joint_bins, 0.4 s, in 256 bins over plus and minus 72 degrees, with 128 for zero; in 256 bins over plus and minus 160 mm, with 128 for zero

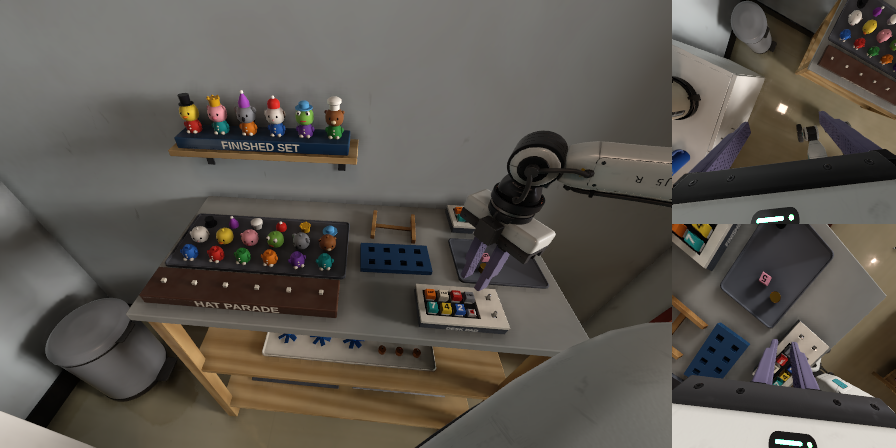R joints 62 96 -73 120 -92 80 -64, 315 -444 65, 0 0 -100, -100 2 0, 23. L joints 128 42 -114 76 -64 100 -150, 508 302 312, 0 0 -100, 0 -100 0, 128. Torso joints 322. Base. Head -29 42. Camera 143 -40 517, 65 -36 -67, -48 -88 0

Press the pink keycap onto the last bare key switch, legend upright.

126 124 132 102 132 130 39 46 128 128 128 128 128 128 128 255 128 128 128 128 128 128
